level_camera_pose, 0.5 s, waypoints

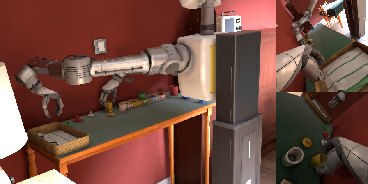R -204 548 1927, -14 98 15, -74 0 -67, 37, tips 14 22 134, 25 76 135, 7 76 135, -11 44 65. L -431 469 1514, 0 100 0, -75 0 -66, 31, tips 15 -27 134, 25 -75 135, 6 -75 135, -11 -76 132. Base. Camera 596, -1 24 97, 100 4 0
R449637732486598515426500433037t500500500i500500500m500500500r500500500 L392617629500600500425500434031t500500500i500500500m500500500r500500500 B500500500

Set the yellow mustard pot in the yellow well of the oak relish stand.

R450631732486598517423500436023t500518496i499492498m500491497r500502495 L392617629500600500425500434032i500501500m500501500r500501500
